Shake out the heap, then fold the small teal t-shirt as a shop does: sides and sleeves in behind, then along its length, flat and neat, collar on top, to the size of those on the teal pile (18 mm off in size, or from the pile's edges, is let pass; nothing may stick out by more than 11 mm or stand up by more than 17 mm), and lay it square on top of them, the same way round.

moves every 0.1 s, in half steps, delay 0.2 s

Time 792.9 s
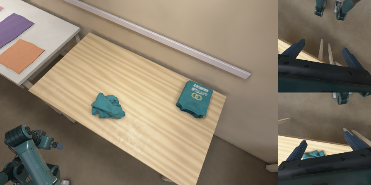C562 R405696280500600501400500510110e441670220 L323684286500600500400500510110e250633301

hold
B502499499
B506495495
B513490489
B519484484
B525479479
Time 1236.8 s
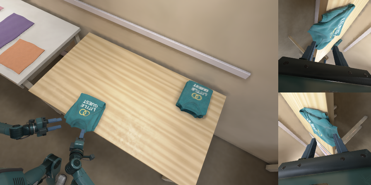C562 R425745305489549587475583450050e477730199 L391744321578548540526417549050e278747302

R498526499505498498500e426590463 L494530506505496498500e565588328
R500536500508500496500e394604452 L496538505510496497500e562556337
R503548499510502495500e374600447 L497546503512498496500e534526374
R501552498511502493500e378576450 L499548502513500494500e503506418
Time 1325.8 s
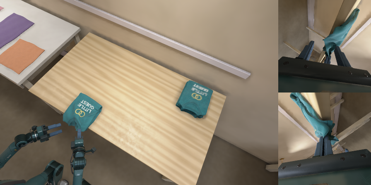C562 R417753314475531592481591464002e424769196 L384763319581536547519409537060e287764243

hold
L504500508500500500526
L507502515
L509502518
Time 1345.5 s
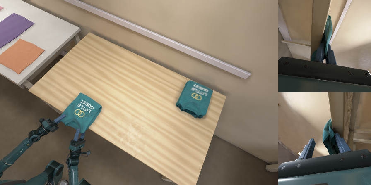C562 R420754316522457587520590539058e429768196 L389757338576500565500400500008e297767247

R501498504487498506500
R501496504485496505500
R502494505485496507500
R502494505487496506500e479504488
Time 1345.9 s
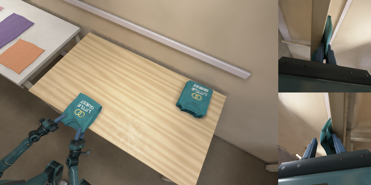C562 R421753317522465591517593532044e427768194 L389757338576500565500400500008e297767247

R501496503492498504500e499500496
Re520498503
R500500500500500500484e530496506
R501502503495498502500e511498500
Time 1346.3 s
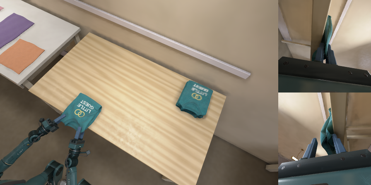C562 R421752317522473594513596524044e427769193 L389757338576500565500400500008e297767247

R503502503487496506500e479502493
R501500504484496509500
R501500504485496507500
R501498503490496505500
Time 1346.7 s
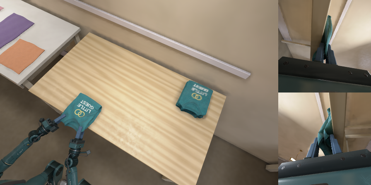C562 R422753318521480596509598519028e424769192 L389757338576500565500400500008e297767247

hold
hold
hold
hold
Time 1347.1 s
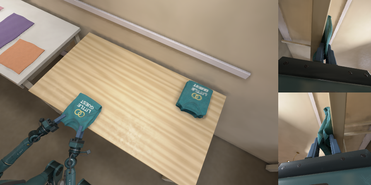C562 R422753319519487597506599512028e421769192 L389757338576500565500400500008e297767247

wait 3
R500500500500502500490
R501500498492502506490
R499502496481500510490
R499500496480500510492
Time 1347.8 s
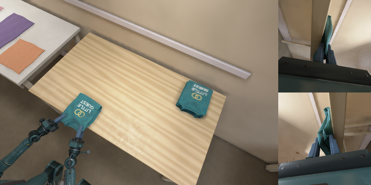C562 R422753319520488597506599512021e421769192 L389757338576500565500400500008e297767247

R499504497482500509492
R497506497490500505494
R499506497
hold
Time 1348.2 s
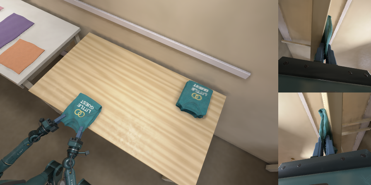C562 R421754318520503598499600497007e429768193 L389757338576500565500400500008e297767247

hold
hold
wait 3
R501492503495500502500 L502492501495500502500
R501486503490500505500 L502484501487500506500
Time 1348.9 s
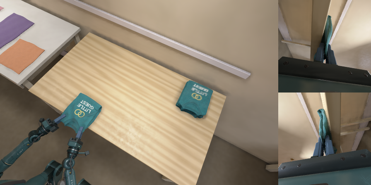C562 R421754317520503598499600497007e429768193 L389757338576500565500400500008e297767247

R503482503489500507500 L502480501485500507500
R503484503489498507500 L500482500487498508500
R502484505489498507500 L499482502487498508500
R502484505487500506500 L499480502485500507500
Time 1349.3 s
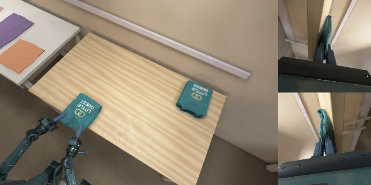C562 R422751318519511598494599490007e434767197 L389754339575509565505400509008e306769244

R504480506487500506500 L501480504485500507500
R504478508487500506500 L502478505487500506500
R506478508487500506500 L504476506487500506500
R503476510487498508500 L504476508487498506500e541498521
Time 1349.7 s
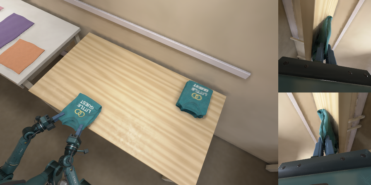C562 R422748319518521596490598481007e438765203 L389749339574520564510402519008e314769245

R505476510488500509500 L504476508487498508500e540498525
R506476508489500507500 L504476506487500508500e534496531
R506476508487500506500 L504476508487500506500
R505476510487500508500 L504476508487500506500
